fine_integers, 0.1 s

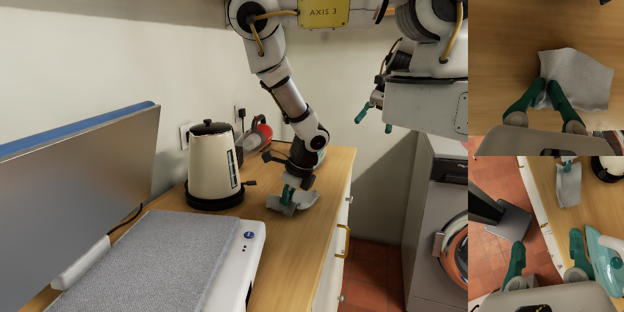R 370 -16 202, -14 54 -83, 76 59 25, 70. L 345 272 39, 28 18 -94, 55 -83 0, 3. Camera -292 627 409, 90 -30 -32, -33 -94 -5
36963,-1628,20205,-10971,-24668,-6402,6978,34457,27225,3865,-28799,-8643,-4893,346

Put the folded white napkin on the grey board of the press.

36930,-1639,20197,-10965,-24670,-6407,6978,34845,26706,6685,-28937,-8684,-4488,581
